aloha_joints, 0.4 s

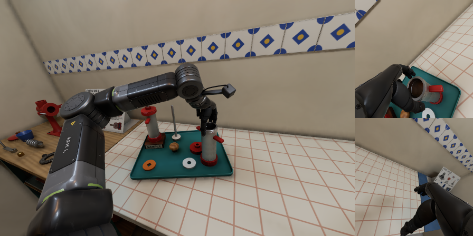R joints 117 43 -63 94 -103 105 -134, 528 -219 1139, -1 0 -100, 100 0 -1, 96, tips 15 -12 123, 21 106 124, 4 106 125, -13 107 122, -28 104 102. L joints 145 63 -114 112 83 -80 60, 500 318 1030, 0 -1 -100, -97 -24 1, 77, tips 15 -1 124, 24 -93 125, 6 -93 125, -10 -40 66, -21 -39 60. Torso joints 189. Head 47 21. Camera 138 68 1301, 58 68 -46, 72 -69 -11
[2.523, 1.108, -1.996, 1.947, 1.445, -1.392, 1.048, 0.80, 0.015, -0.001, 0.124, 0.024, -0.093, 0.125, 0.006, -0.093, 0.125, -0.010, -0.040, 0.066, -0.021, -0.039, 0.060, 2.043, 0.749, -1.102, 1.637, -1.797, 1.825, -2.339, 1.00, 0.015, -0.012, 0.123, 0.021, 0.106, 0.124, 0.004, 0.106, 0.125, -0.013, 0.107, 0.122, -0.028, 0.104, 0.102, 0.189, 0.813, 0.369]

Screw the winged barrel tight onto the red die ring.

[2.497, 0.813, -2.066, 1.813, 1.483, -1.804, 1.921, 0.80, 0.015, -0.001, 0.124, 0.024, -0.093, 0.126, 0.006, -0.093, 0.125, -0.010, -0.040, 0.066, -0.022, -0.040, 0.060, 2.041, 0.750, -1.102, 1.638, -1.797, 1.823, -2.339, 1.00, 0.015, -0.012, 0.123, 0.021, 0.106, 0.124, 0.004, 0.106, 0.125, -0.013, 0.107, 0.122, -0.028, 0.104, 0.102, 0.190, 0.813, 0.369]
